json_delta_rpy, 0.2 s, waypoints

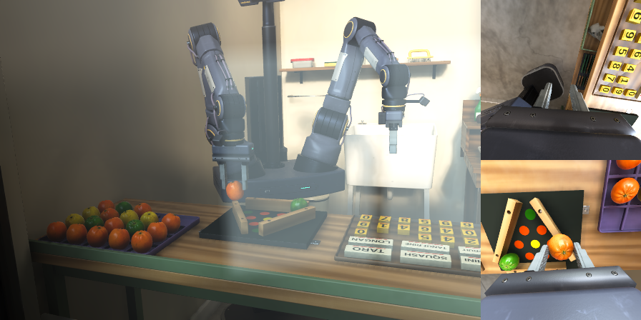R 413 -229 123, 0 0 -100, -49 -87 0, 50. L 375 281 183, 0 0 -100, 88 -47 0, 36. Base. Camera 1615 -421 443, -97 17 -20, 18 98 -5

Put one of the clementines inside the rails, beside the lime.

{"right": {"position": {"x": 21.2, "y": 63.0, "z": 1.4}, "rotation": {"roll": 0.0, "pitch": 0.1, "yaw": -1.5}, "grip": 0.43}, "left": {"position": {"x": 0.0, "y": 0.4, "z": -0.1}}}
